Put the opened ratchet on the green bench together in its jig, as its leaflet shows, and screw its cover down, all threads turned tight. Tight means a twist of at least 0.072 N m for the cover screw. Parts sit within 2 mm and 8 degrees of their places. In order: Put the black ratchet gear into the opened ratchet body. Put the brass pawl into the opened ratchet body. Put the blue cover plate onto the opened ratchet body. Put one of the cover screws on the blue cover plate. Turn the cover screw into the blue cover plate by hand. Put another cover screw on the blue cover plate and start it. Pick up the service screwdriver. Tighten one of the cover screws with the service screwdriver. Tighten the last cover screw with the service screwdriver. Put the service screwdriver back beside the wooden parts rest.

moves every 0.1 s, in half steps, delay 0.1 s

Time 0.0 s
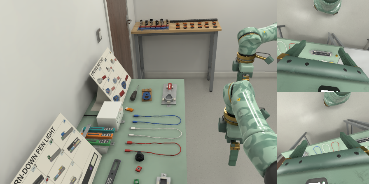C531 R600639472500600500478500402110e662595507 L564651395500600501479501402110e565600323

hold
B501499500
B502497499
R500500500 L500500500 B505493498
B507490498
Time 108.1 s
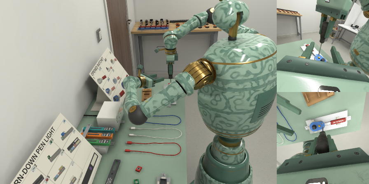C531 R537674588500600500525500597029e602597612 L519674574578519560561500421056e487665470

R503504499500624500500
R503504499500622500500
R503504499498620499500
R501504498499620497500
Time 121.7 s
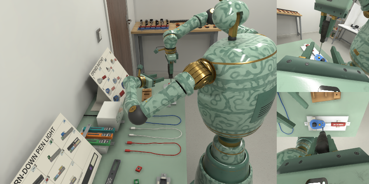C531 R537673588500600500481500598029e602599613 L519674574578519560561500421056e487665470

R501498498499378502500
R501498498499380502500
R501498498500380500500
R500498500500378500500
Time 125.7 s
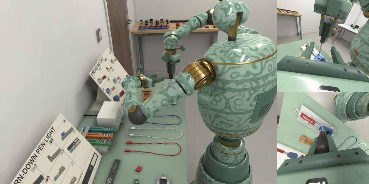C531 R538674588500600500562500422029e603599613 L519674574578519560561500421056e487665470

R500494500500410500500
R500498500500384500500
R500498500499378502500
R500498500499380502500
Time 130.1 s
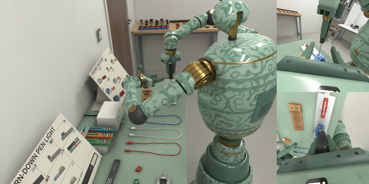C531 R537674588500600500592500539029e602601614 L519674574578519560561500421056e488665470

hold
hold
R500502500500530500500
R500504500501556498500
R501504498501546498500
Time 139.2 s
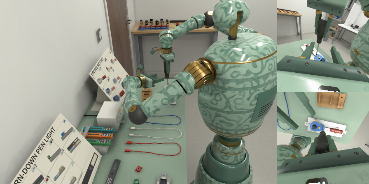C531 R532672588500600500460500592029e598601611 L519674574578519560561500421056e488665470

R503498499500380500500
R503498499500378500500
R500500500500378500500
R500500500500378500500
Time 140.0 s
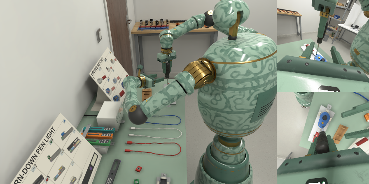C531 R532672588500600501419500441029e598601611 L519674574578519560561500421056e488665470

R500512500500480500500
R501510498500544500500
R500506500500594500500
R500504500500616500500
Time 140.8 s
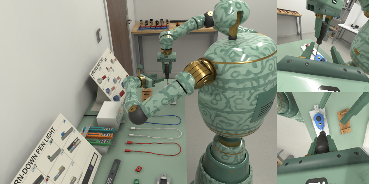C531 R532674588500600500404500526029e598602611 L519674574578519560561500421056e488665470

R500504500501624498500
R500504500501622498500
R500504500501622498500
R502504501500622500500
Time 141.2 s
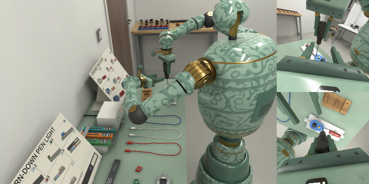C531 R531674588500600500460500592029e598603611 L519674574578519560561500421056e488665470

R503504499500622500500
R503504499501622498500
R501504498501620498500
R501504498501622498500
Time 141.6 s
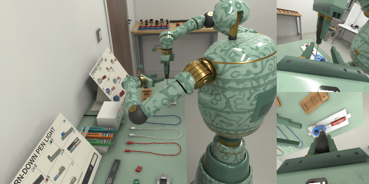C531 R532674589500600500546500589029e599603612 L519674574578519560561500421056e488665471

R503504499500622500500
R503504499500622500500
R503504499500622500500e498500499
R501504498501622498500
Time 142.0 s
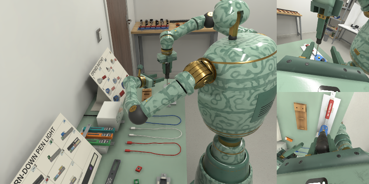C531 R532674589499600500598501521029e599604612 L519674574578519560561500421056e488665470

R500504500499620497500
R500504500498622499500
R503504499500614500500
R503504499500574500500
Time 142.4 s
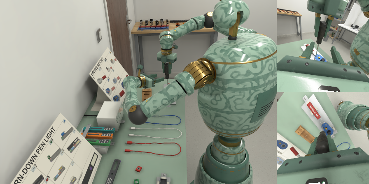C531 R532674589500600500572500431029e599604612 L519674574578519560561500421056e488665470

R501504498
R501504498501506498500
hold
hold
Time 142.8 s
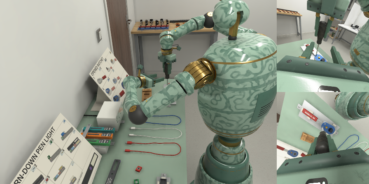C531 R532674588500600500563500423029e598604612 L519674574578519560561500421056e488665470

R502496501500506500500
R502490501500504500500
R500488500500460500500
R501494498500408500500
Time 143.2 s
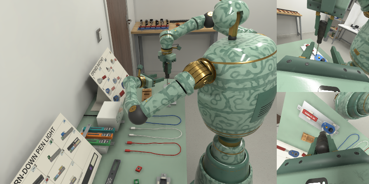C531 R532673589500600500564500423029e599603612 L519674574578519560561500421056e488665470

R501498498500384500500
R500498500500378500500
R500498500500378500500
R500498500500378500500
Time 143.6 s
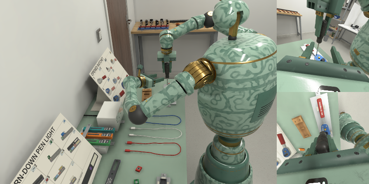C531 R532672589500600500600500497029e599603612 L519674574578519560561500421056e488665470

R500498500499378502500
R500498500499378502500
R501500498500378500500
R501500498500378500500
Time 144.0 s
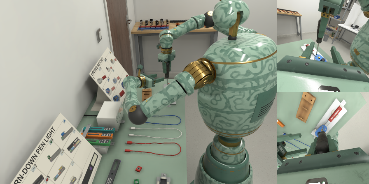C531 R532672589500600500565500576029e599602611 L519674574578519560561500421056e488665470

R501498498500380500500
R500498500499378502500
R501498498499380502500
R501500498500378500500
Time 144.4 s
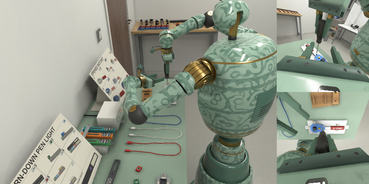C531 R532672589500600500470500595029e599602611 L519674574578519560561500421056e488665470

R501498498500380500500
R501498498500380500500
R500498500499378502500
R502500501500378500500
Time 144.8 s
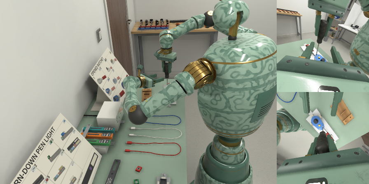C531 R531672588500600500407500536029e598601611 L519674574578519560561500421056e488665470

R503500499500380500500
R501498498500380500500
R500498500500378500500
R502500501500386500500
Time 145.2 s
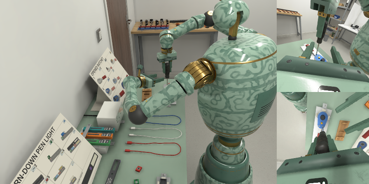C531 R532672588500600500408500460029e599601611 L519674574578519560561500421056e488665470

R503506499500430500500
R501512498500482500500
R501510498500544500500
R500506500500592500500
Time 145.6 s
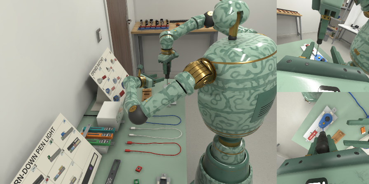C531 R532674588500600500429500430029e598602611 L519674574578519560561500421056e488665470

R500504500500616500500
R500504500500620500500
R500504500500622500500
R500504500500622500500
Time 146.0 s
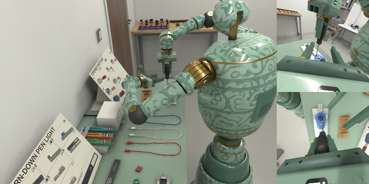C531 R532674588500600500400500505029e598602611 L519674574578519560561500421056e488665470

R502504501500624500500
R502504501500624500500
R502504501501622498500
R500504500501620498500
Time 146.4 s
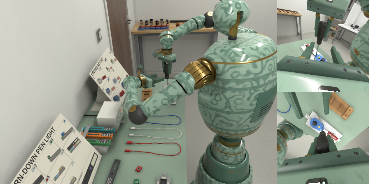C531 R532674588499600500441500581029e599603612 L519674574578519560561500421056e488665470

R500504500501622498500
R502504501500622500500
R502504501500624500500
R502504501500622500500
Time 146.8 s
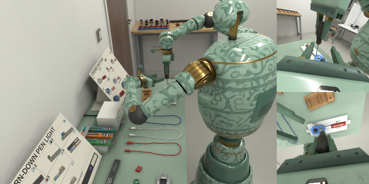C531 R532674589500600500536500593029e598604612 L519674574578519560561500421056e488665470

R502504501501620498500
R503504499501622498500
R503504499500624500500
R503504499500622500500
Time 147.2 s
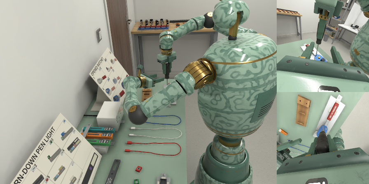C531 R532674589499600500595500532029e599604612 L519674574578519560561500421056e488665470

R500504500498622499500
R500504500498624499500
R501504498500622500500e500500500
R501504498500614500500
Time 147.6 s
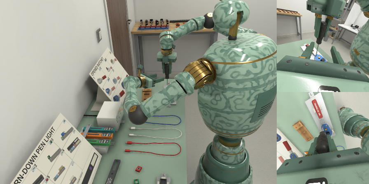C531 R532674589500600500590500456029e599605612 L519674574578519560561500421056e488665470

R501504498500574500500
R500504500
hold
R500504500500502500500
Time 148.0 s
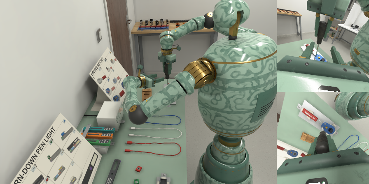C531 R532674588500600500564500423029e599605612 L519674574578519560561500421056e488665471

hold
hold
R500496500500506500500
R502490501500504500500
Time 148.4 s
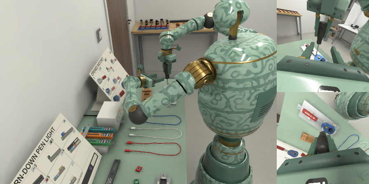C531 R532674588500600500563500422029e598605612 L519674574578519560561500421056e488665471

R502488501500460500500
R501494498500408500500
R500498500500384500500
R500498500500380500500
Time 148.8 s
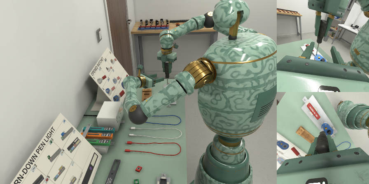C531 R532673588500600500589500454029e599603612 L519674574578519560561500421056e488665471

R500498500500378500500
R501500498500378500500
R501500498499380502500
R500498500499378502500
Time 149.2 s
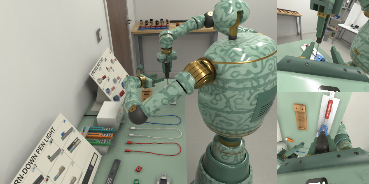C531 R532673589500600500591500540029e598603611 L519674574578519560561500421056e488665471

R500498500500378500500
R500498500500378500500
R501498498500378500500
R501498498500380500500
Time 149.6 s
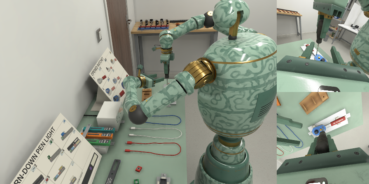C531 R532673589500600500514500599029e598602611 L519674574578519560561500421056e488665471

R501500498500380500500
R500498500499378502500
R500498500499380502500
R501498498500378500500
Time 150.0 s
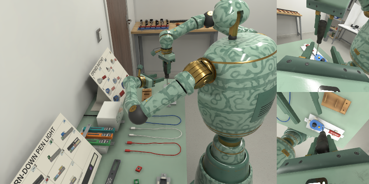C531 R531673589500600500432500573029e599602611 L519674574578519560561500421056e488665471

R501498498500380500500
R501498498500380500500
R503500499500378500500
R503500499500378500500
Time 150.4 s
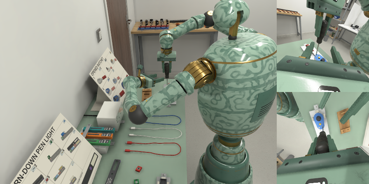C531 R532673588500600501400500504029e598601611 L519674574578519560561500421056e488665471

R502498501500378500500
R502500501500386500500
R501506498500428500500
R501512498500482500500
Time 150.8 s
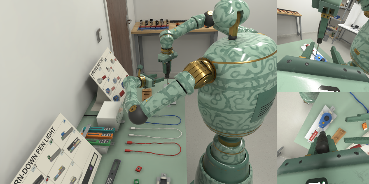C531 R532673588500600500432500427029e599602611 L519674574578519560561500421056e488665471

R500510500500544500500
R500506500500594500500
R500504500500616500500
R500504500500620500500
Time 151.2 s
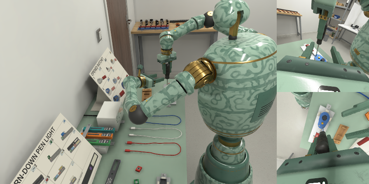C531 R532674588500600500404500473029e598602611 L519674574578519560561500421056e488665471

R500504500500622500500
R500504500500622500500
R502504501500620500500
R502504501500620500500
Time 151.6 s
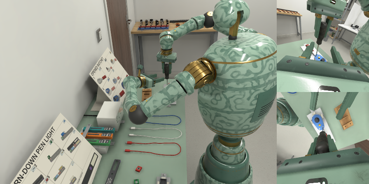C531 R532674588500600500412500548029e598603611 L519674574578519560561500421056e488665471

R502504501500622500500
R500504500501624498500
R500504500501622498500
R502504501501622498500
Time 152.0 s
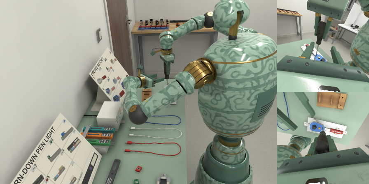C531 R531674588500600500481500598029e598603612 L519674574578519560561500421056e488665471

R502504501500620500500
R502504501500622500500
R503504499500624500500
R503504499501622498500
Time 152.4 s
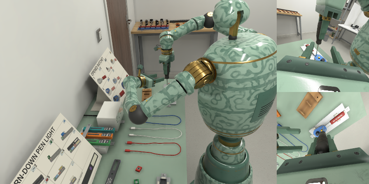C531 R532674589500600500564500577029e598604612 L519674574578519560561500421056e488665471

R500504500501622498500
R502504501500622500500
R503504499500622500500
R503504499500622500500
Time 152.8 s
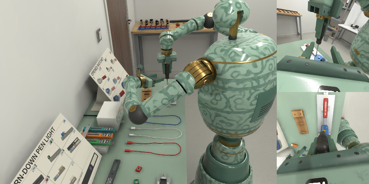C531 R532674589499600500600501499029e599605612 L519674574578519560561500421056e488665471

R500504500498622499500
R500504500498614499500
R501504498500574500500
R501504498500528500500
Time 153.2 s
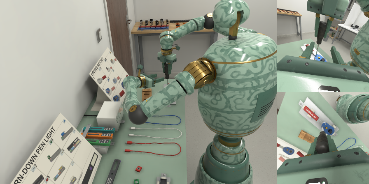C531 R532674588500600500567500426029e599606613 L519674574578519560561500421056e488665471

hold
hold
R500496500500506500500
R502490501500504500500
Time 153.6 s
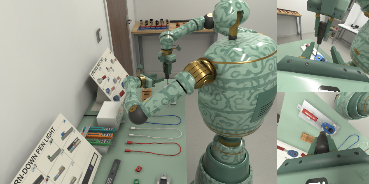C531 R532674588500600500563500422029e599606613 L519674574578519560561500421056e488665471

R502488501500460500500
R500494500500408500500
R500498500500384500500
R500498500500380500500
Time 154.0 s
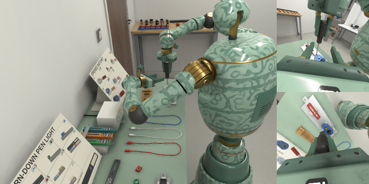C531 R532673589500600500589500454029e599605613 L519674574578519560561500421056e488665471

R500498500500378500500
R501498498500378500500
R501498498499380502500
R501500498499378502500
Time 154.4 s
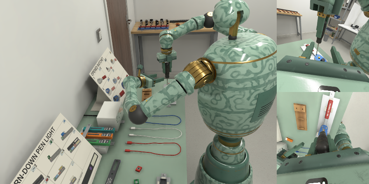C531 R532673589500600500591500541029e598604612 L519674574578519560561500421056e488665471

R500500500500378500500
R500498500500380500500
R501498498500380500500
R501500498499378502500
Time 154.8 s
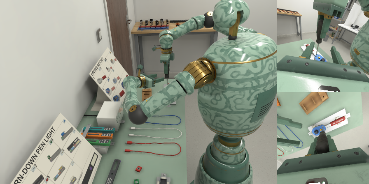C531 R532673589500600500526500597029e598603611 L519674574578519560561500421056e488665471

R501500498499378502500
R500498500500378500500
R500498500500380500500
R501498498500380500500
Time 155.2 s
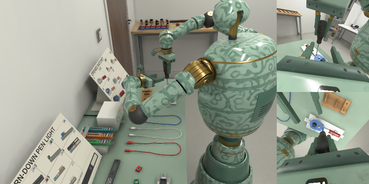C531 R531673589500600500441500581029e598602611 L519674574578519560561500421056e488665471

R503498499500378500500
R503498499500378500500
R501498498499380502500
R500498500499378502500
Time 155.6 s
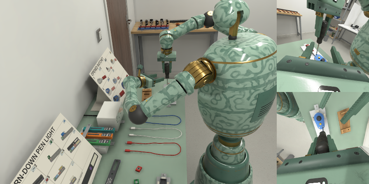C531 R532673588500600500400500493029e599602611 L519674574578519560561500421056e488665471

R500498500500378500500
R503500499500388500500
R501508498500428500500
R503514499500480500500
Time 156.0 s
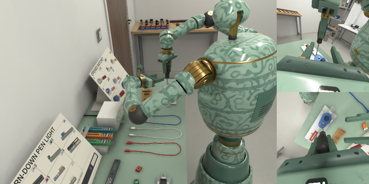C531 R532673588500600500430500429029e599602611 L519674574578519560561500421056e488665471

R500510500500544500500
R500506500500594500500
R500504500501618498500
R500504500501622498500
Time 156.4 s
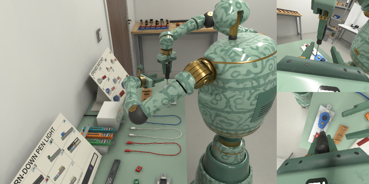C531 R532674588500600500407500462029e598603611 L519674574578519560561500421056e488665471

R502504501500622500500
R502504501500622500500
R502504501500622500500
R500504500501622498500
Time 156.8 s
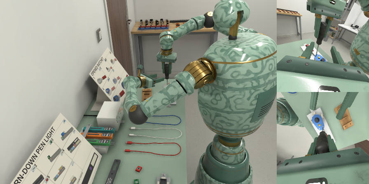C531 R532674588500600500412500547029e598603612 L519674574578519560561500421056e488665471

R500504500501622498500
R502504501501622498500
R502504501500622500500
R503504499500620500500
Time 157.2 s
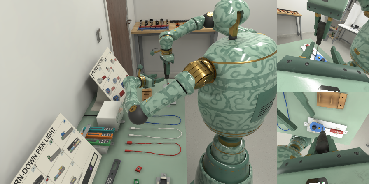C531 R531674589500600500491500600029e598604612 L519674574578519560561500421056e488665471

R503504499501624498500
R502504501501624498500
R502504501500624500500
R503504499500622500500
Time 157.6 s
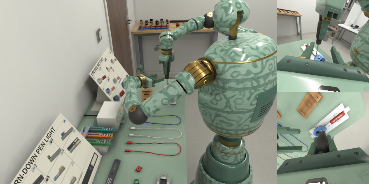C531 R532674589500600500564500577029e598604612 L519674574578519560561500421056e488665471

R503504499500622500500
R500504500501622498500
R500504500499622497500
R502504501500622500500
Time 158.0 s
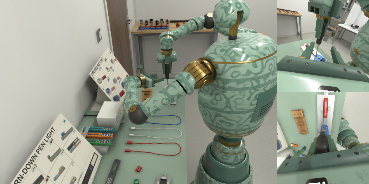C531 R532674589500600500599500488029e598605612 L519674574578519560561500421056e488665471

R503504499500622500500
R503504499500616500500
R500504500500574500500
R500504500500528500500
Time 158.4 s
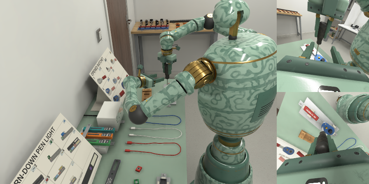C531 R532674588500600501567501426029e599606613 L519674574578519560561500421056e488665471

hold
hold
R502496501500506500500
R502490501500504500500
